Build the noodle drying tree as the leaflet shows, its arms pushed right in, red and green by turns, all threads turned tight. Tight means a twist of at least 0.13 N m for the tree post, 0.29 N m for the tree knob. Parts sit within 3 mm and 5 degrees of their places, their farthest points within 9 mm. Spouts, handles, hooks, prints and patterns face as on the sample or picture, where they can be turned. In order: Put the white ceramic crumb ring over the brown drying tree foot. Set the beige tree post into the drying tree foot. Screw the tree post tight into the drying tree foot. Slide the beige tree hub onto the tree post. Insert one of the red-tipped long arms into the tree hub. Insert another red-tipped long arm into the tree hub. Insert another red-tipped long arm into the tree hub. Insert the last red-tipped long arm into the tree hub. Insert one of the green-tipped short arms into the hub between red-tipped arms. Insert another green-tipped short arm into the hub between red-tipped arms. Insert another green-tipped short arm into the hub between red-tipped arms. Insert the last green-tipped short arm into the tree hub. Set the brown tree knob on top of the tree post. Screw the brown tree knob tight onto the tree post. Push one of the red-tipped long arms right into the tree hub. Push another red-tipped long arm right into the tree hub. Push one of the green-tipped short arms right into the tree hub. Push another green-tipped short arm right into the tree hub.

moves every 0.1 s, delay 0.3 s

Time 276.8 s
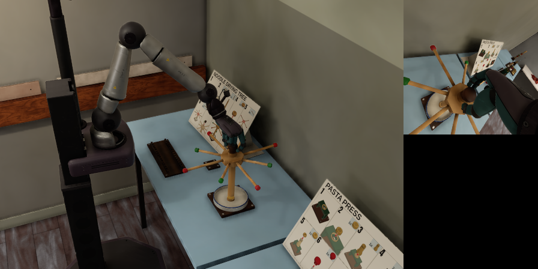C533 R533759634499600500586501449043t515518624i524576626m506576626r490540566l478539559e439653658

R499499498501468500500
R499499499501467500500e497506449
R499499499500463500500
R500498500501459500500e501515442
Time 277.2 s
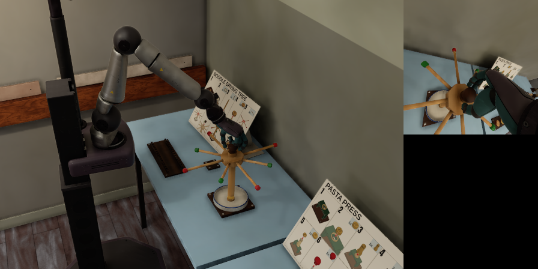C533 R533759634499600499600501492043t515518624i524576626m506576626r490540566l479539560e437652639

R500498500501455499500
R500498500501448499500
R499499499501440499500
R499499499501434500500
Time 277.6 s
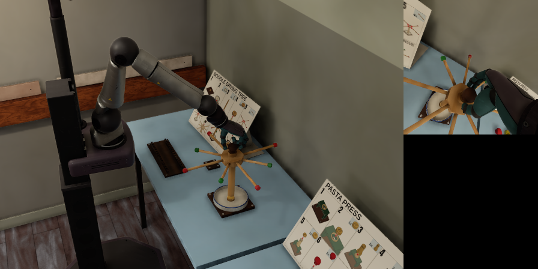C533 R533759634499600499593501537043t515518624i524576626m506576626r490540566l479539560e437656620

R499500498501431501500
R499500499500431501500
R499501499500431501500
R498501500500431501500
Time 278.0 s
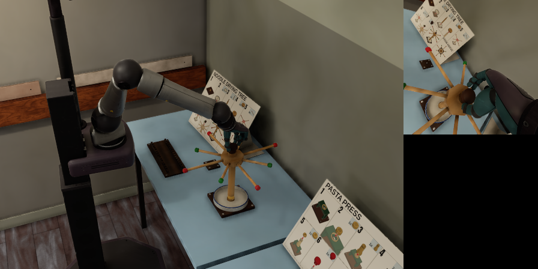C533 R533758634500600499544500590043t515518624i524576626m506576626r490540566l479539560e444670601

R498502500499431501500
R498501501499431501500
R498501501498434501500
R498500501498453502500
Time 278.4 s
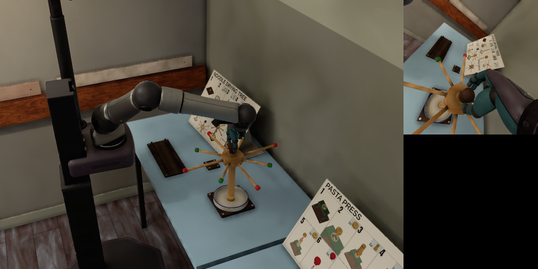C533 R533758634501600500466500594043t515518624i524576626m506576626r490540566l479539560e461685598

R498500501498475502500
hold
hold
hold
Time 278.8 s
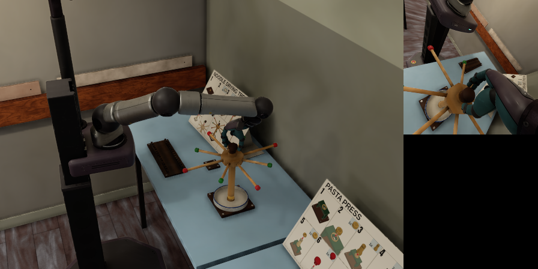C533 R533758634500600500419500558043t515518624i524576626m506576626r490540566l479539560e472692605

R499500501500500500500
Rt500505500i500494500m500495500
R499500500500501500500
R499500500t500505500i500493500m500495500
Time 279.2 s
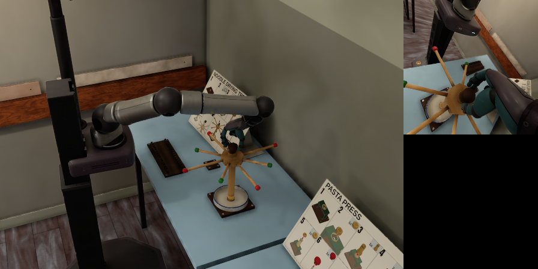C533 R533758634500600499418500557043t515518624i524576626m506576626r490540566l479539560e473692606

R499500500500502500500t500499500i500493500m500494500
R499499501500505499500t500499500i500498500
R499499500500511499500m500497500
R499500500500525499500t501510498i499494498m500498498r500500499l500500499
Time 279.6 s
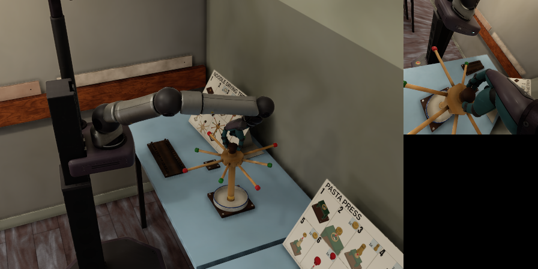C533 R533759634500600500418500558034t515521625i524570626m506570626r490540566l479539560e473692606

R499500500500543500500t501518496i498490497m500494497r500500497l500500497
R499500500500558500500t502521495i498488497m500491496
R499499500500566500500t502522495i498487497m499490497r500500497
R499499500500568499500r500500497l501501497
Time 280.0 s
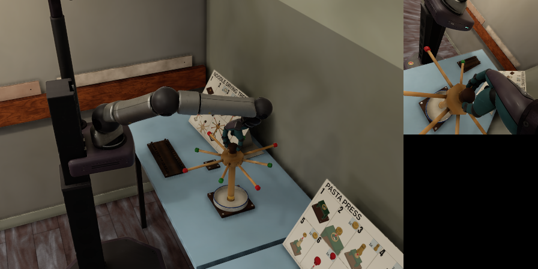C533 R533759634500600499430501571033t515521624i524569626m506569625r490540566l479539559e471691604

R499499500501569499500
R499499500501570499500r500500497
R499499500500570499500r500500497l500500498
R498499500500570499500
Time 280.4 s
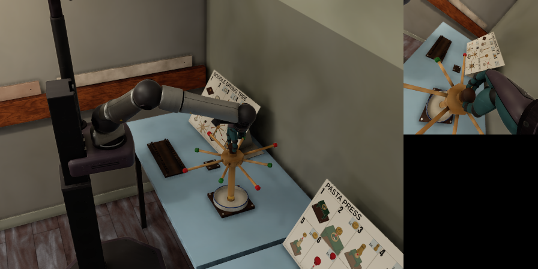C533 R533759634500600499508501600031t514522624i524568626m506568625r490540561l479540555e452677598

R498500501499569499500m500491497r499501497l500500498
R498500500500563499500
R498499500499552499500
R498499500500542499500r500501499l500501499e495480557
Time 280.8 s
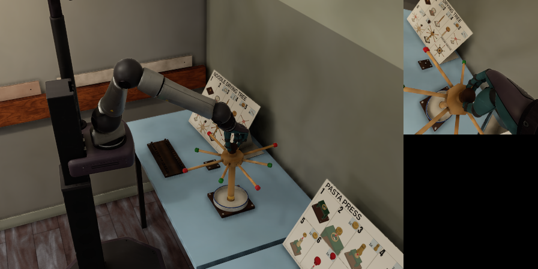C533 R533759634499600500572501570031t514522624i524568626m506568625r491540559l479540553e441665605

R498499501499536499500e499486553
R498500501499534499500
R498499501499532500500t504521494r500501499l500501499e503494553
R498499501500531500500
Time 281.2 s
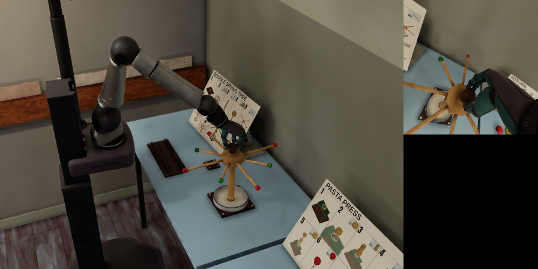C533 R533759634500600500599500510031t514522624i524568626m506568625r490542557l478541552e436653630

R498499501500531500500e504501545
R498499501499532500500e505503543
R499499501499537501500
R499499501498542501500
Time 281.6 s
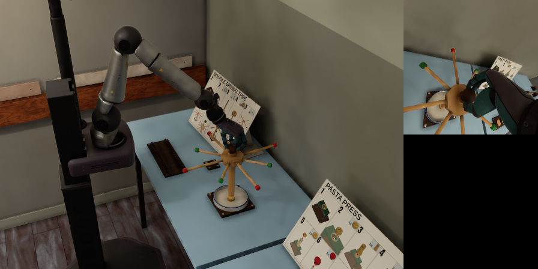C533 R533759634500600501597500477031t514523624i524568626m506569625r490542556l478542551e437651643

R499499501498548500500
R499499501498556500500
R499499501499563500500e532525540
R499499501499568501500
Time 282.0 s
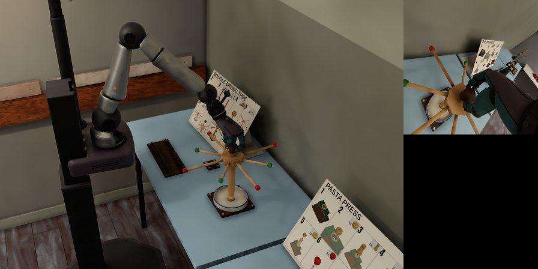C533 R533759634500600501573501432031t514523624i524569626m506569625r490542556l478542551e441654662

R499498501499569501500
R499499501499569501500
R499499501500569501500
R499499501500569501500
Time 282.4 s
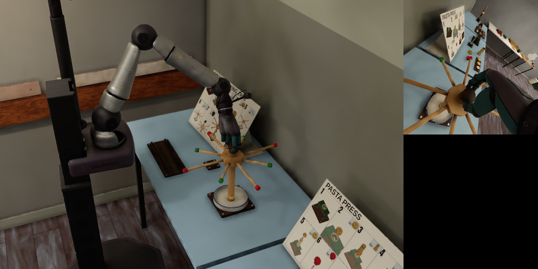C533 R533759634501600500516500401031t514523624i524568626m506569625r490542556l478542551e448660672

R499499501501569501500
R499499501501569501500
R500498501501562501500
R500498501501542501500
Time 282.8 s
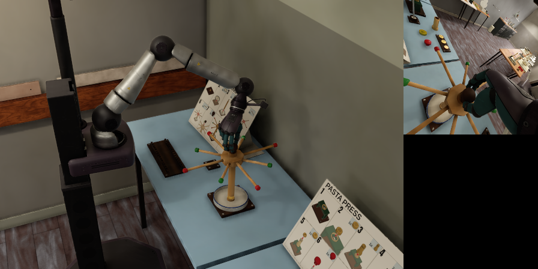C533 R533759634501600499439500421031t514523624i524568626m506569625r490542556l478542551e464674677

hold
hold
hold
hold
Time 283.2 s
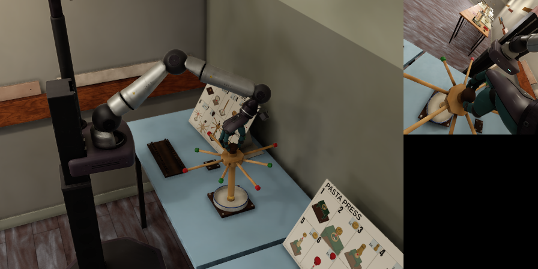C533 R533759634500600499403500475031t514523624i524569626m506569625r490542556l478542551e477685670

R499499501t503513497i499491498m500494498
R499499501501497500500t501503500i500498500m500498500
R499499501501489500500t500498500i500502500m500502500
R500499501500478500500t500497500i500504500m500504500
R500500501500461500500t500494500i500508500m500507500r500500501l500500501
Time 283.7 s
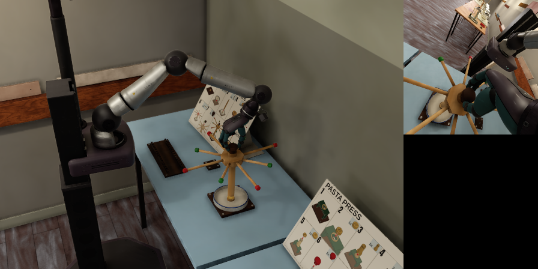C533 R533759634500600499403500477032t514522624i524569626m506569625r490542556l478542551e478685669

R499500500500446501500t500495500i499507499m500506500r500500503l500498504
R498499500500436501500t500498500i499504499r500499504l500499503
R498498500499432501500i500500499m500501499r500498507l501498505
R498498500499431500500r500500504l500500503
